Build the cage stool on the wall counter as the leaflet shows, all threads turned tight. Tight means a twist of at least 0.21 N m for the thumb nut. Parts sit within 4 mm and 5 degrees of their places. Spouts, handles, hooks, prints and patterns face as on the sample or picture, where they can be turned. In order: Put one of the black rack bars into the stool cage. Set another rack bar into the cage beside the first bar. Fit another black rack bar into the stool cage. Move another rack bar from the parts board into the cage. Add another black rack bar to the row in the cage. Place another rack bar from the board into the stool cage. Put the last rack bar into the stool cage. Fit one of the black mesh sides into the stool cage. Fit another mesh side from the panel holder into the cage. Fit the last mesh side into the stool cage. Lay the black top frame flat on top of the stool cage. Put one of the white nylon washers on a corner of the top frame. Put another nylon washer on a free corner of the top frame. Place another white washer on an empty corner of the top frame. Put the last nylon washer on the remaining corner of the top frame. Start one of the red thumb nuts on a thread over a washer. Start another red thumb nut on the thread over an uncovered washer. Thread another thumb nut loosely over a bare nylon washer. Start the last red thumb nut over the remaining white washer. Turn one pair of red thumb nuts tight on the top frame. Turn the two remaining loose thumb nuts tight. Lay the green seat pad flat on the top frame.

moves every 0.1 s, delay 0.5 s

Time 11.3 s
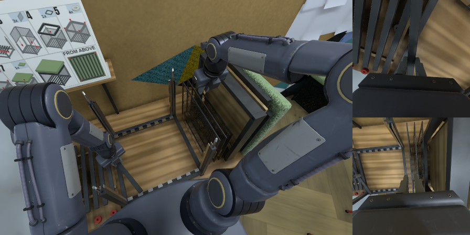C554 R528618370492597524593498537016e564533289 L430696323500600499573500568021e434562304

L495509512499506499500
L496506509
hold
hold
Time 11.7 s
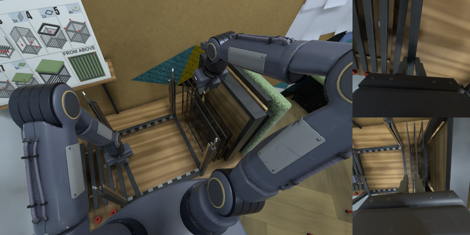C554 R528618370492597524593498537016e564533289 L437697323503600494588500548021e435563305

hold
hold
hold
L499499499500501500500
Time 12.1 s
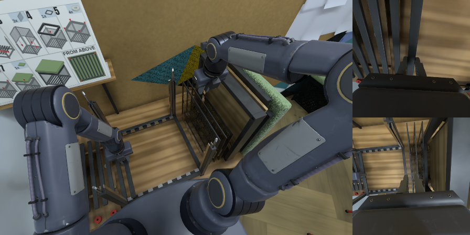C554 R528618370492597524593498537016e564533289 L436701328503600492593500538021e432568308

hold
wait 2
L499509500
L498519501
L497519503502500501500
